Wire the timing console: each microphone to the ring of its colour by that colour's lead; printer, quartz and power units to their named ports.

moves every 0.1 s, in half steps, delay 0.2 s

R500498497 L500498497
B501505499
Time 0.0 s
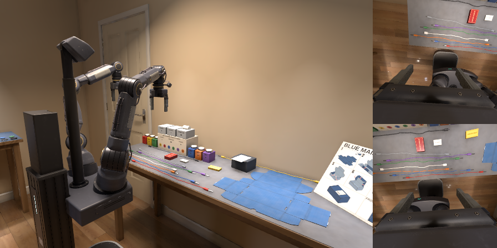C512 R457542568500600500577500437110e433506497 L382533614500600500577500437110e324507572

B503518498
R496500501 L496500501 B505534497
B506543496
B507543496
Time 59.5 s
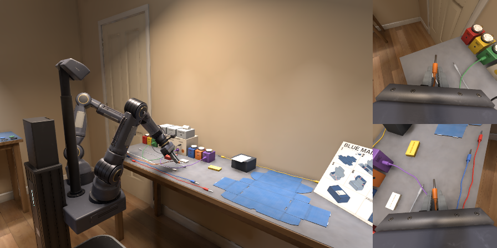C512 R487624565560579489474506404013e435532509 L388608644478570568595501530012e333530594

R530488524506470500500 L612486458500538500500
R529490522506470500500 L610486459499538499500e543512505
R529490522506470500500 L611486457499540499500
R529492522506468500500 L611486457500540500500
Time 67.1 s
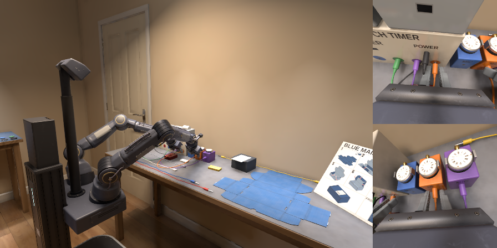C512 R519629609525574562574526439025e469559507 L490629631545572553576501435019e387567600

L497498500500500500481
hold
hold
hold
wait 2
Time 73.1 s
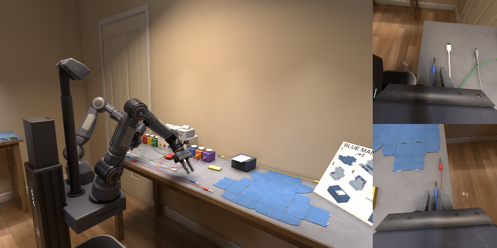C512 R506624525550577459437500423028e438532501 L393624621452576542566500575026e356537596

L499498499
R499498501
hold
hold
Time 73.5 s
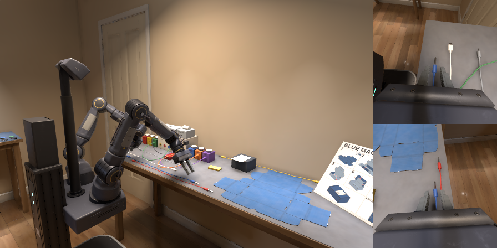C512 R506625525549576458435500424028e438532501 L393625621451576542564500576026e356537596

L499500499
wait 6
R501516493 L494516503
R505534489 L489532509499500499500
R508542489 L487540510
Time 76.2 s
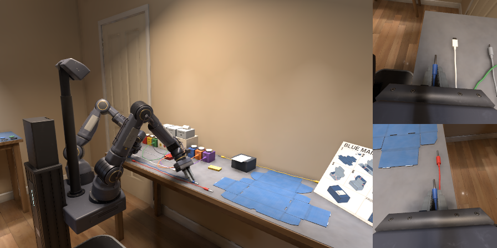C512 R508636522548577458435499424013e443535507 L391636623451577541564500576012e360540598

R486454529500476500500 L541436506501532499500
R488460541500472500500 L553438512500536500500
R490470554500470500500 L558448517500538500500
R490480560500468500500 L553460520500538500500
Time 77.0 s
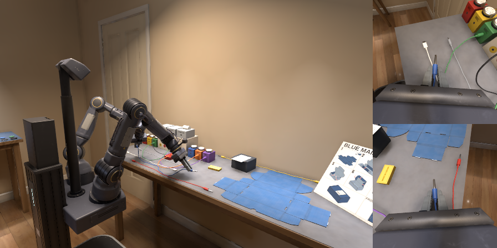C512 R505625538560577477465500406013e436531500 L408617627473577558591501541012e354536595

R488486564501470499500 L530478509500538500500
R490486565501468499500 L533474509500540500500
R488486564501468501500 L536472509501538499500
R488488564500468500500 L540470511501538499500
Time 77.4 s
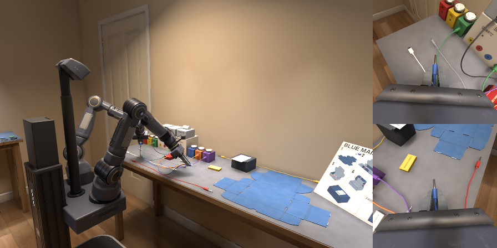C512 R503622552564577491487499401013e436531501 L415612629491577563599500514012e349534595

R488492564500470500500 L541470512500538500500
R488494564500470500500 L544466512499538499500
R488498564500470500500 L548464513499538499500
R487500562501470499500 L548462513500538500500e490506519
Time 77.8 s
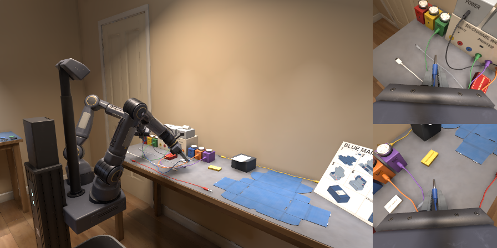C512 R501620565564577506509499400013e436531503 L423606632508577564599500486012e345533596

R486502564501468499500 L553462515500538500500
R486502567501468501500 L554468516501540499500
R487500565501470501500 L557480516501538499500
R487502562500470500500 L554510519500536500500
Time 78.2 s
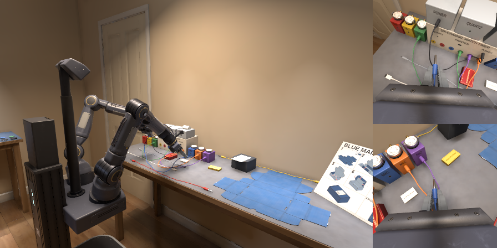C512 R499620579561576520531499405013e438533507 L434599635525577558592500460012e343534599

R487502562500470500500 L550544520500530500500
R487504565500468500500 L539578521500520500500
R488506561501468499500 L524596518
R492510554501472499500 L514592517
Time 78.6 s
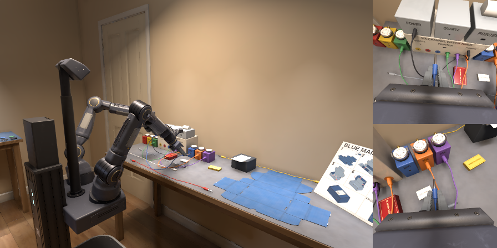C512 R496621593555577532551500414013e441535511 L446601639539577550578500438012e346538604

R498512548500476500500 L512578517
R503518540500478500500 L513562518e530530521
R512524531500480500500 L516550521
R512522522501486499500 L517536522500500497500
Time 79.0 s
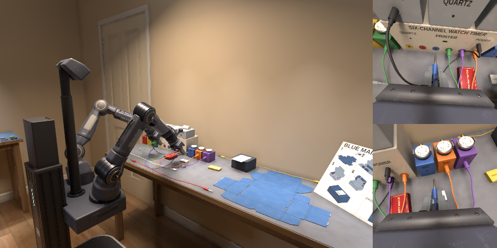C512 R495623605547577543568500426013e445538515 L450619643541577549576500435012e354544608

R509518517501490499500 L514528520
R504510510500494500500 L509514511
hold
L499498499
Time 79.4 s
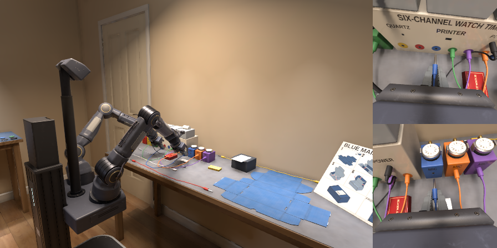C512 R498628610543576548576499434013e450543518 L454628647542577549576500435012e359549612

hold
hold
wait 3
R506498506500498500500 L503498506
R513498513 L509498511499502501500
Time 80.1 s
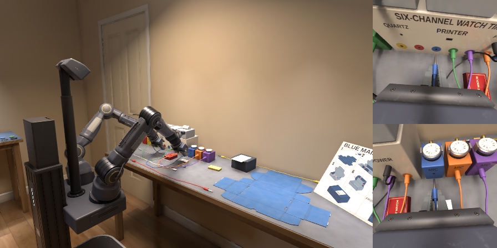C512 R498629611542577549576500435013e451543519 L455629648542577549576500435012e360550612

R514500514 L512498514
R510498515 L510496513
R509498514 L510496513501500499500
R512498514 L512498514
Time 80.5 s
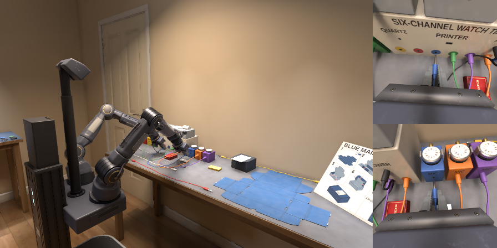C512 R501629613541577549577500436013e453545520 L457629650542577548576500435012e361551613

R514498517 L513500518
R514498520501500499500 L516498521501500499500
R517498522 L517498522
R520496525503500497500 L519498524503500497500
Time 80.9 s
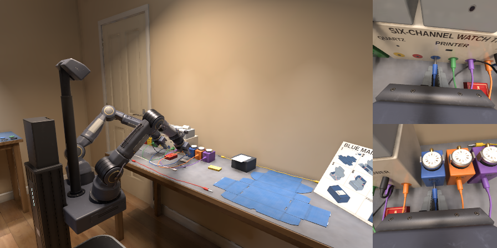C512 R503629617541577549577500436013e455548522 L459629653542577548576500435012e363553614

R522496527e519522512 L519498524
R526496531e517524514 L522498526
R523498525507498496500e509516511 L516498521
hold
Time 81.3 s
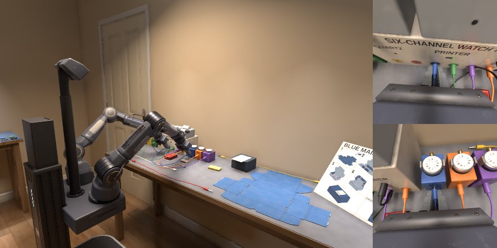C512 R506629620541578548577499436013e457551524 L462629657542577548576500435012e365557615

hold
hold
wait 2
R506498506503500497500 L504498507503500497500
R497498497501500499500 L497498497501500499500
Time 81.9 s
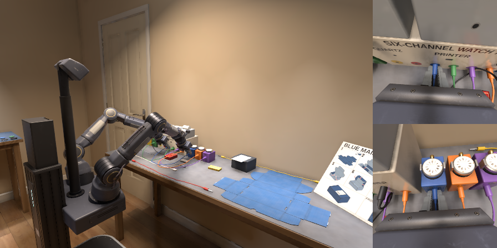C512 R506629620541577549577500436013e458553525 L462629657541577548576500435012e366558616

R496498496 L496498496
hold
hold
R497498497500500500511 L496496499500500500512
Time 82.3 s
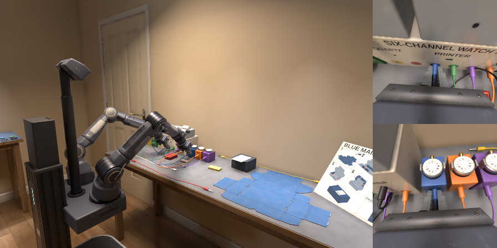C512 R506629620541577549577500436013e458551524 L462629657542577548576500435012e365557615

hold
hold
hold
R497494497 L497496497500498500500
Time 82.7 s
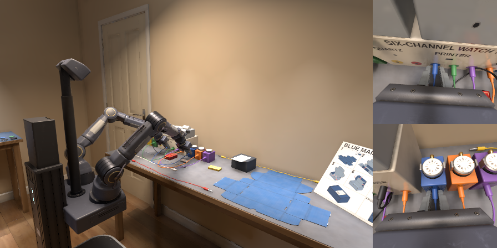C512 R506629620541577549577500436023e457551524 L462629657542577548576500435024e365556615

R488484486500506500500 L488488486500494500500
R478472471500512500500 L476474474500490500500
R469458451501518499500 L460460458500482500500
R471456435500524500500 L451456450500474500500
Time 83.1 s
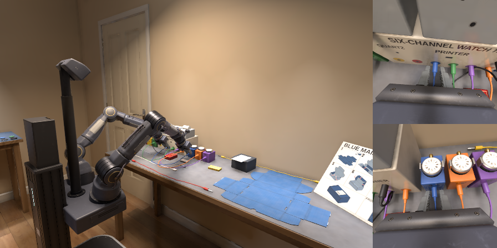C512 R505627618542577548575500434024e456550523 L461628655540577549577500437024e365555614

R486466417500530500500 L448466444500468500500e488462463
R507482404500536500500 L450480449500464500500e495472468
R521494395500538500500 L452492451500462500500
R524498395500538500500 L454498453500462500500
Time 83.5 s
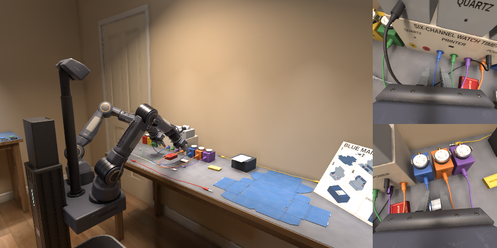C512 R501620603551577540562500421024e447540516 L451620645530577556588500453024e361546607

R525498393500538500500 L454498453500462500500
R525498393499538501500 L454498453500462503500
R524498395499538501500 L454498453500462503500
R524500395499538499500 L454500453500462500500
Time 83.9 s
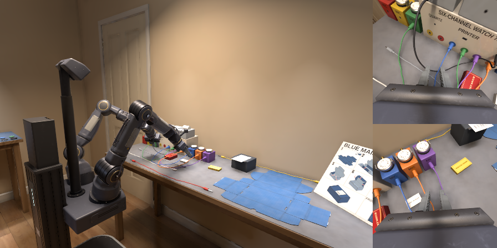C512 R506620581559577525538500407024e441534508 L441619635514577562598500479024e361542600

R522498394499538499500 L454498453500462500500
R522498394500538500500 L454498453500462500500
R521498392500538500500 L454500450500462500500
R521498395500538500500 L454500450500462500500
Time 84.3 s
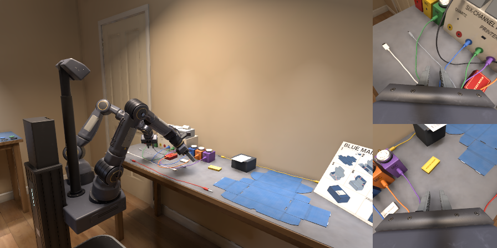C512 R512620559564577507511500401024e438532501 L432619625496577564600500506024e364540594

R521498395500538500500 L454498450499462501500e510500487
R522498394500538500500 L454498450499462501500e508502489
R521498392499538499500 L454500450500462500500e508500486
R519498394499540499503 L454500450500462500503e507498484
